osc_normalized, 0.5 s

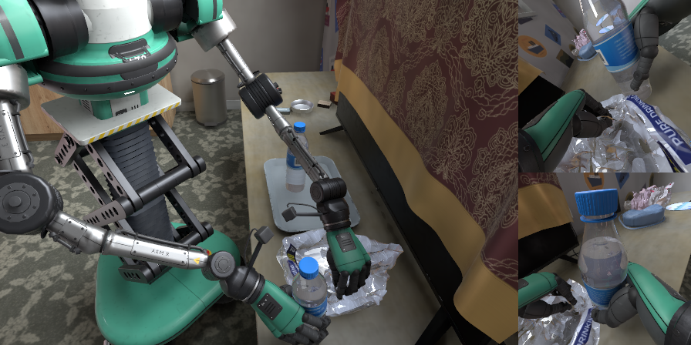R 620 -7 64, 25 71 -66, 94 -35 -2, 51, tips 16 12 124, 21 76 125, 3 80 125, -13 79 122, -28 75 109. L 627 91 34, 13 -7 -99, -84 52 -15, 0, tips 19 -46 124, 22 -58 128, 5 -49 126, -12 -47 122, -28 -49 109. Camera 789 -371 695, -53 61 -60, 76 65 0

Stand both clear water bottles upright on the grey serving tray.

[-0.003, -0.005, 0.122, 0.378, -0.033, 0.006, 0.25, 0.000, 0.000, 0.000, 0.000, 0.000, 0.000, 0.003, -0.006, 0.000, 0.002, -0.006, -0.002, 0.000, 0.000, 0.000, 0.020, 0.017, -0.010, 0.000, 0.000, 0.000, 1.00, 0.000, 0.000, 0.000, 0.000, 0.000, 0.000, 0.000, 0.000, 0.000, 0.000, 0.000, 0.000, 0.000, 0.000, 0.000]
